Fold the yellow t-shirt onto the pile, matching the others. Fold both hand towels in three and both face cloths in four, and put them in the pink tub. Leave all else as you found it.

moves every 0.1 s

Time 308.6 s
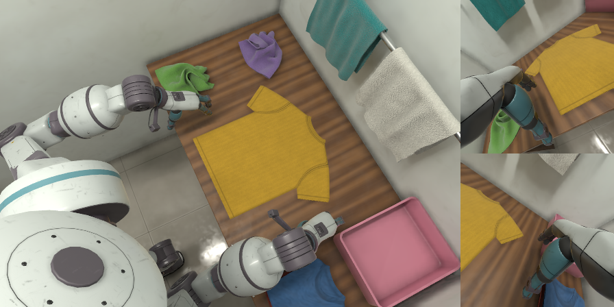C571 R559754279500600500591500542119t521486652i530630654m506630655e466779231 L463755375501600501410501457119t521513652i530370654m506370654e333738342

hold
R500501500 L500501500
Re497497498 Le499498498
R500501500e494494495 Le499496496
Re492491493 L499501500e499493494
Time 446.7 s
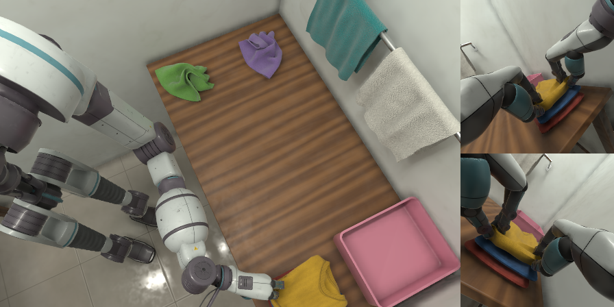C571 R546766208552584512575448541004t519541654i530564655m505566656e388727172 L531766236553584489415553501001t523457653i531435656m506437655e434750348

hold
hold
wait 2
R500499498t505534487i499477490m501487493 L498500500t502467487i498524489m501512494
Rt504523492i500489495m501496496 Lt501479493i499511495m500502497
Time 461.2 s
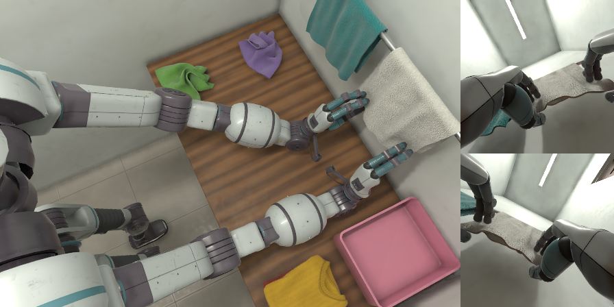C571 R615711327577458548464409478038t521528654i530587655m506586655e487731261 L593711366587458525540591512039t521474653i530413655m506415655e453719364

Rt500505500i500495500m500495500 L499499499t500496500i500505500m500506500
R499499499t500505500i500495500m500495500 Lt500495500i500505500m500506500
Rt500506500i500495500m500495500 L499499500t500495500i500505500m500506500
R499500500t500506500i500495500m500495500 L499499499t500495500i500505500m500506500
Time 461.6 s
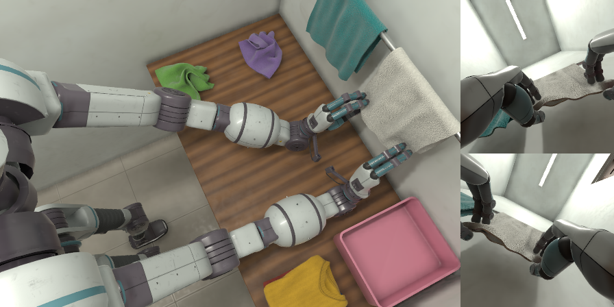C571 R615710326577458548464409478026t522534654i530580655m506580655e487732261 L593710366587458525540591512027t522468653i530419655m506423655e452720365

R499500500t500505500i500495500m500495500 Lt500495500i500505500m500506500
Rt500506500i500495500m500494500 Lt500495500i500505500m500506500
Rt500506500i500495500m500494500 Lt500495500i500505500m500506500
Rt500506500i500495500m500494500 Lt500495500i500505500m500506499
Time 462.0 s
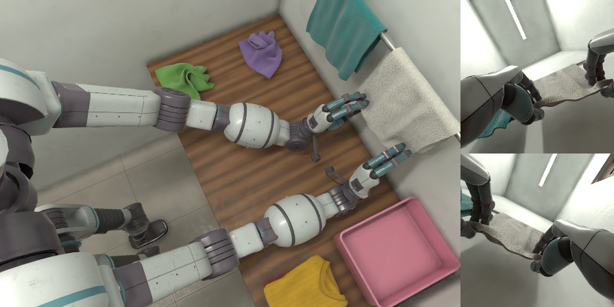C571 R615710326577458548464409478013t522541654i530574655m506573655e486732261 L593710366587458525541591512014t522462653i530425655m506430655e452720365

Rt500506500i500495500m500494500 Lt500495500i500505500m500506499
Rt500506500i500494500m500494500 Lt500494500i500505500m500506500
Rt500506500i500494500m500494500 Lt500494500i500506500m500505500
Rt500506499i500494499m500494499 Lt499494500i500506500m500505500
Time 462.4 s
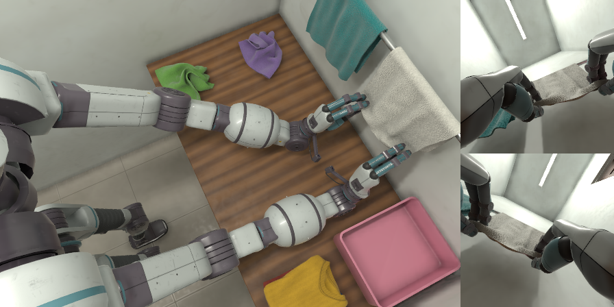C571 R615710326577458548464409477001t522546654i530568655m506567655e486732261 L593710366587458525541591512003t522457654i530431655m506436655e452720365

Rt500507499i500494499m500493499 Lt499493499i500507499
Rt500503499i500493499 Lt499492499i500508499
Rt500504499i500497499m500498499 Lt500490497i500506498m501504498
Rt501517495i500490496m501494497 Lt501478493i499514495m501508496
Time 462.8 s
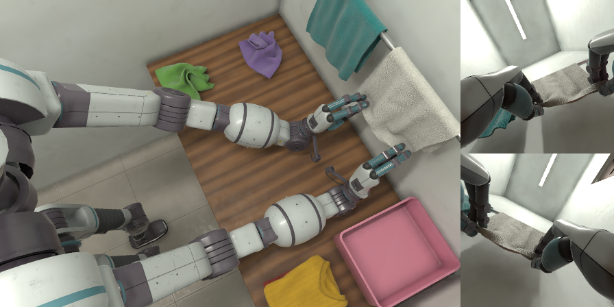C571 R615710326577458548464409477000t522545655i530566655m506563655e486732261 L593710366587458525541591512001t522457655i530434656m506438655e452720365

Rt502530489i499483493m501491495 Lt503466487i499522490m501511494
Rt503537485i499477490m501488494 Lt504461484i499522489m501512493
Lm501511494
hold
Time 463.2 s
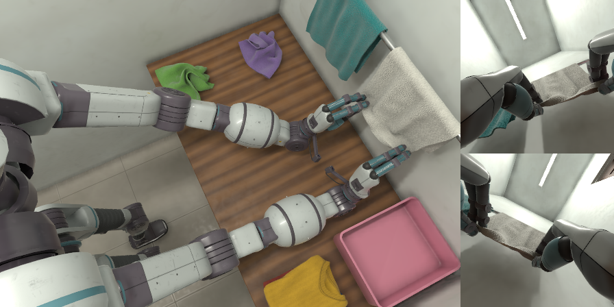C571 R615710326577458548464409477000t521548654i525567655m505562655e486732261 L593710366587458525541591512000t522455654i530434656m505439655e452720365

Rt504535485m501489494 Li499524489
hold
Ri504476490
hold
R500499500 L499499500
R499498500
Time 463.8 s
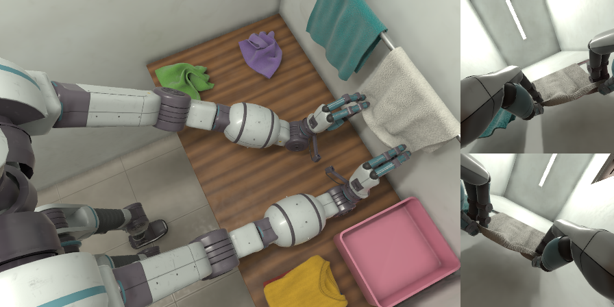C571 R615710326577458548464409477000t521548654i526567655m505562654e486732261 L593710366587458525541591512000t523454654i531434656m505439655e452720365

hold
hold
Rt504536484
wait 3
R492496495498500503500 L492496498499500504500
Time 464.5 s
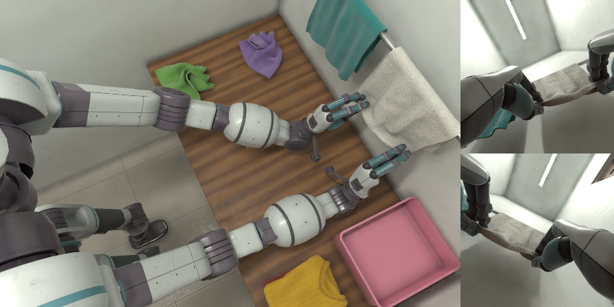C571 R615710326577458548464409478000t521548654i527567655m505562654e486732261 L593710366587458525541591512000t523454654i531434656m505439655e451720365

R484492491495500507500 L484492495498500508500
R476490488494500509500 L477490494497500511500
R474487489494500509500 L475488493497500511500
R475490488494499510500 L476490493497500511500
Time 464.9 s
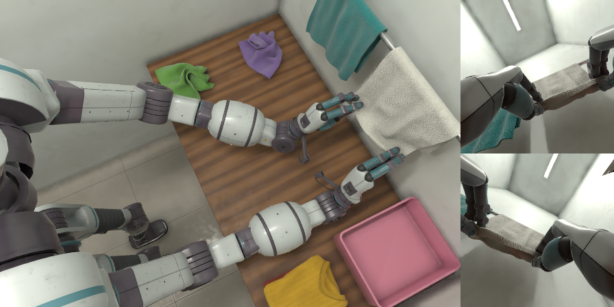C571 R607706323581471551475404485000t521548654i527567655m505562654e470743252 L585706364592471527527596508000t523455654i531434656m505440655e435728375

R476493488493499511500 L477493492497500512500
R476494488493499511500 L478493492496501513500
R476492488493499510500 L476492492496501513500
R476493489493499510500 L476493493497501512500
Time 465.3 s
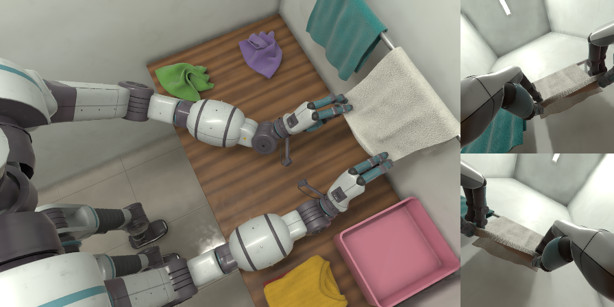C571 R598704318583488554490401494000t521548654i527567655m505562654e456750240 L578705361595488528511599503000t523455654i531434656m505440654e418735379

R478494489493499510500 L478494493497501511500
R480496490494499510500 L481495493497501511500
R482496491494499510500 L482496493497500511500
R483497492494499509500 L483496493497500511500
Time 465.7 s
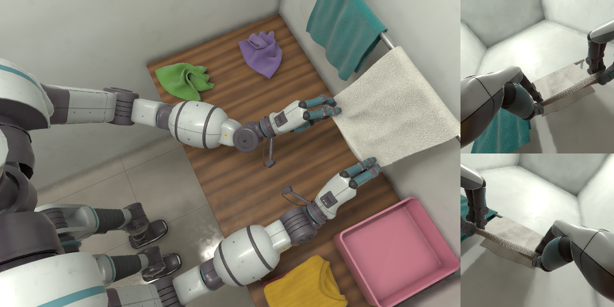C571 R588703314583508555507400505000t521548654i527567655m505562654e448753227 L568703357596508527492600498000t523455654i531434656m505440654e405740376

R485497493495499508500 L485497494497501509500
R491498496497499505500 L490498496499501505500
L496500499500500502500
R501501501 L501501501
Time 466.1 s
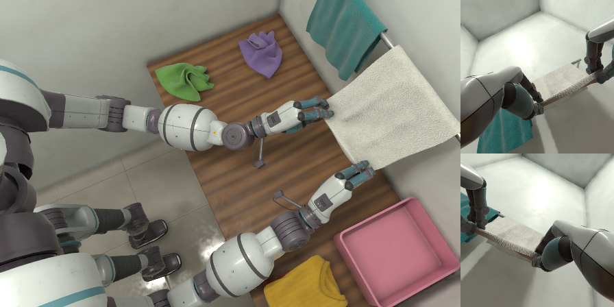C571 R584702312581517555515402510000t521548654i527567655m505562654e447753220 L563702355595518526483598496000t523455654i531434656m505440654e400743373

hold
hold
hold
R500499499 L499499500
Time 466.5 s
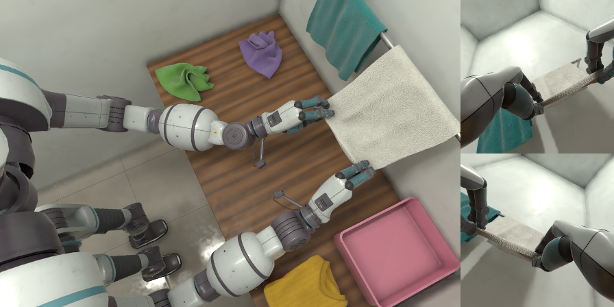C571 R584702312581517555515402510000t521548654i527567655m505562654e447753220 L563702355595518526483598496000t523455654i531434656m505440654e400743372

hold
hold
L500500500
hold
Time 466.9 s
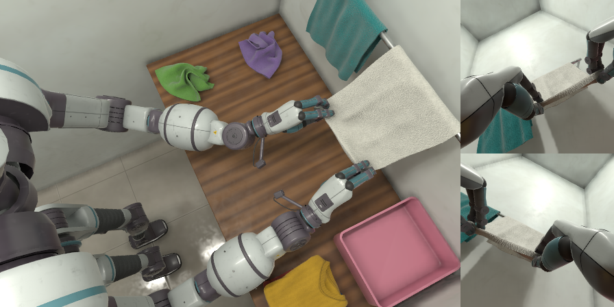C571 R584702312581517556515402510000t521548654i527567655m505562654e447753220 L563702355595518526483598496000t523455654i531434656m505440654e400743372

hold
hold
R494499498497500504500 L494499499499500504500e494502498
R488498495494500507500 L488498497497500509500e489504497
R484496494493499509500 L484497496497500511500
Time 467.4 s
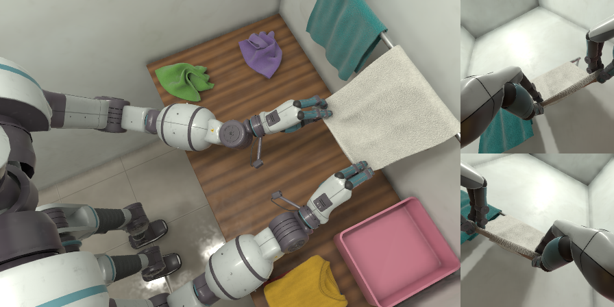C571 R582702311580524555519403513000t521548654i527567655m505562654e447752216 L561702355594524526477597494000t523455654i531434656m505440654e398744372

R484498494494499509500 L484498495497500511500
R485497494494499509500 L485498496497500511500
R484499496493499510500 L485499496497501512500
R483498495492499511500 L483498496497501513500
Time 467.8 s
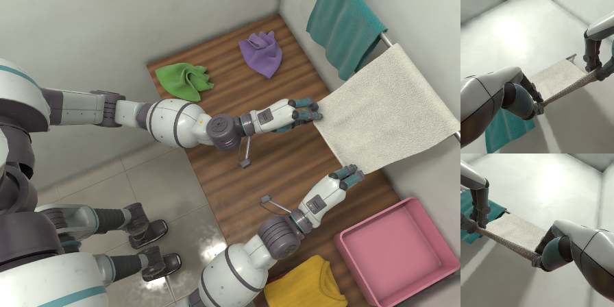C571 R575702309575539553532408522000t521548654i527567655m505562654e449750204 L554702353589539524462592490000t523455654i531435656m505440654e395742378

R482498494492499511500 L482498495497501513500
R481497494492499511500e516487470 L481497495497500513500e502484527
R481498494492499511500 L481499494496500514500e504484525
R481497494492499512500 L481498495496500515500
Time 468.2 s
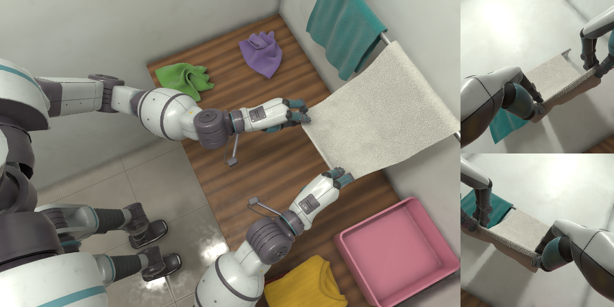C571 R567702306568556548546417533000t521548654i527567655m505561654e454745193 L546702350580556521446583486000t523455654i531435656m505440654e395736389

R480498494491499512500 L480499495496501515500
R479498494491499512500 L479498495497501515500
R478500494491499512500 L478500494497501515500
R478501494491499512500 L478501494496500515500
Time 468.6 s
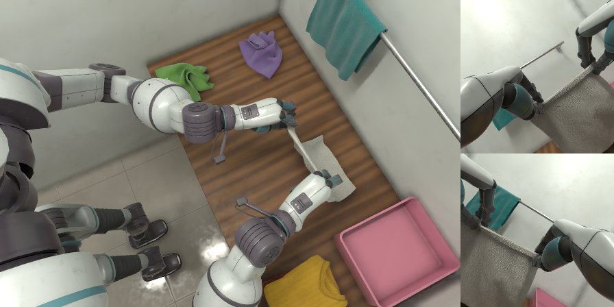C571 R559702304558570542557429541000t521548654i527566655m505561654e461741186 L538702348569570518432571483000t523455654i531435656m505440654e397731395

R478503494491499513500 L477503494496500515500e508490510
R479505494491499512500 L478505494497501515500e508491510
R479507494491499512500 L478507495497501514500e507493507
R479509494491499512500 L479509495497500514500e506496504
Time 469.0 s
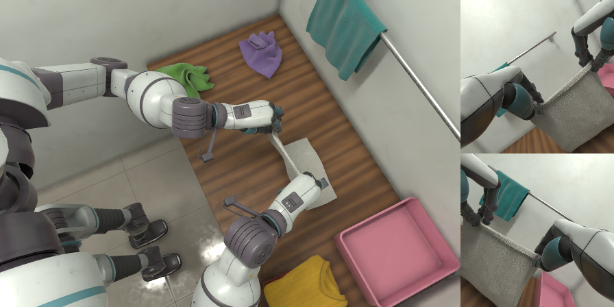C571 R549704301544583533567445550000t521548654i527566655m505561654e467737183 L528704345553584513419555481000t523455654i531435656m505440654e399728398

R480508495491499511500 L480508495497500513500e507496502
R481510495492499510500 L482509495497500512500
R482513495493500509500 L482514495497500512500
R483516495494500508500 L483516495498500510500
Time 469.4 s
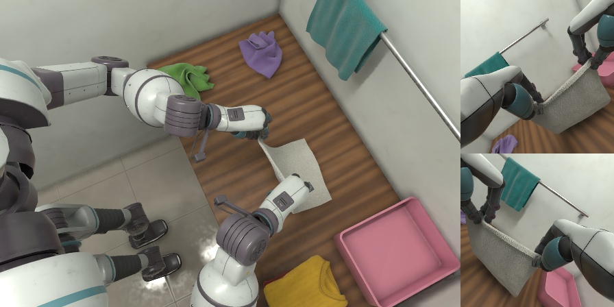C571 R538710298530593522574463556000t521548654i527566655m505561654e470735183 L518710342536593509410537479000t523455654i531435655m505440654e400728399

R484520495495500507500 L483520495498500509500
R484524495496500507500 L483525495498500508500
R485524495496500506500 L485525496498500507500
R491517497497500504500 L491517498
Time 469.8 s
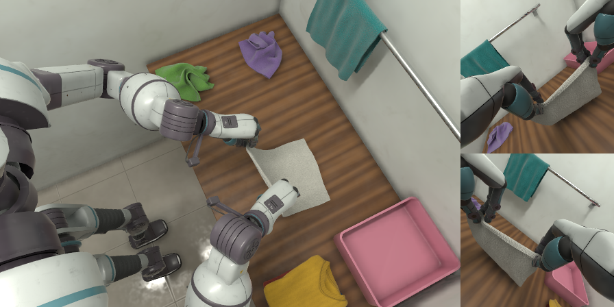C571 R531720296520597516577474558000t521548654i527566655m505561654e466736181 L510720339525597506406526478000t523455654i531435655m505440654e396730397

R498506499 L497506500500499502500
hold
hold
hold
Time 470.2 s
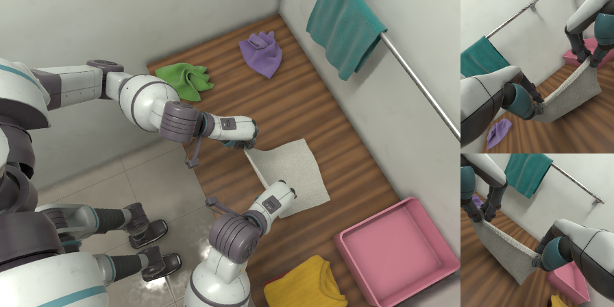C571 R530721296519597514577476559000t521548654i527566655m505561654e466736181 L509721339523597506406524477000t523455654i531435655m505440654e395730397

hold
hold
hold
hold
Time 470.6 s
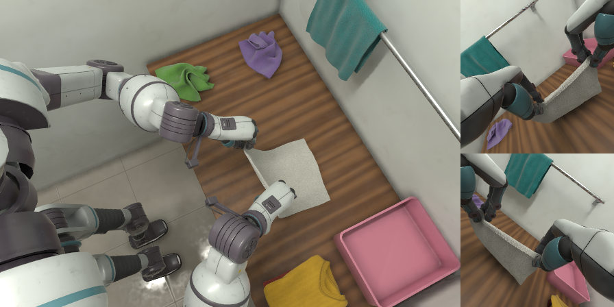C571 R530721296519597514577476559000t521548654i527566655m505561654e466736181 L509721339523597506406524477000t523455654i531435655m505440654e395730397

hold
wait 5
R496505498500501500500 L498507499500501501500e495498504
R491510496499502501500 L494513498499503502500
R488513495499502502500 L492516497499503503500
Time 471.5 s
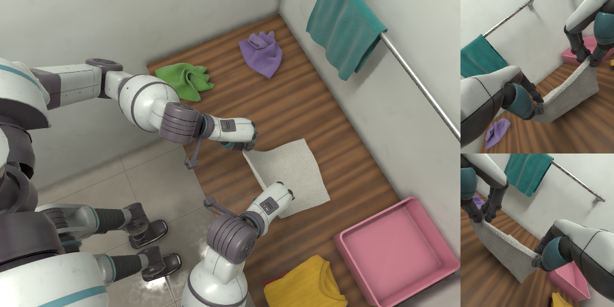C571 R528724295518597513578477558000t521548654i527566655m505561654e463737180 L508724338522597505405522479000t523455654i531435655m505440654e393730398

R488513495499503502500 L492516497499503503500
R489514495498503502500 L492517497500503503500
R489515495498503503500 L492517497500503503500
R488516495498503503500 L492517497499503503500
